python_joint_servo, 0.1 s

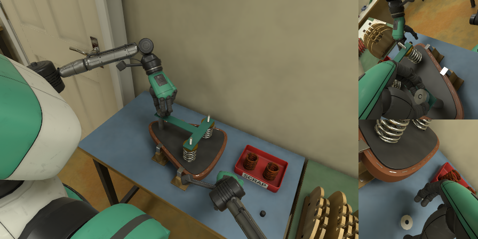R joints 68 86 -81 136 44 -52 53, 417 -246 845, -1 -2 -100, 98 20 -1, 61, tips 15 9 124, 24 84 125, 6 84 125, -10 40 66, -21 39 60. L joints 91 29 -74 71 115 -87 -70, 532 56 971, 0 -1 -100, 39 92 0, 18, tips 17 -31 124, 23 -65 125, 6 -63 124, -10 -43 56, -22 -42 51. Torso joints 225. Base. Camera 37 -315 1514, 63 37 -69, 53 -85 2
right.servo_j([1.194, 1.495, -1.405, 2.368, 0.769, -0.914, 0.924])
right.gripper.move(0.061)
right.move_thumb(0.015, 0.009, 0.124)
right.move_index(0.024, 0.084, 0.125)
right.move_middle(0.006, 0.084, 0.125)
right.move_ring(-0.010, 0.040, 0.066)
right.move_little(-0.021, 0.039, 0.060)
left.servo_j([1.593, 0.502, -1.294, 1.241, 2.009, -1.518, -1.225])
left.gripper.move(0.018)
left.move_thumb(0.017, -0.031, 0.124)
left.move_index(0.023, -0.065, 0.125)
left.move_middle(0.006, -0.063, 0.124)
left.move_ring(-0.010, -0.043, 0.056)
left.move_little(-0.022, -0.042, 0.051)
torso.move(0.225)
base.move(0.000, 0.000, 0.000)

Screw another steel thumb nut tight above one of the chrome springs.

right.servo_j([1.194, 1.497, -1.405, 2.371, 0.767, -0.914, 0.925])
right.move_index(0.024, 0.085, 0.125)
right.move_middle(0.006, 0.085, 0.125)
right.move_little(-0.021, 0.040, 0.059)
left.servo_j([1.600, 0.446, -1.288, 1.162, 2.021, -1.618, -1.363])
left.gripper.move(0.003)
left.move_thumb(0.014, -0.055, 0.115)
left.move_index(0.022, -0.052, 0.121)
left.move_middle(0.006, -0.055, 0.121)
left.move_ring(-0.010, -0.044, 0.055)
left.move_little(-0.021, -0.041, 0.051)
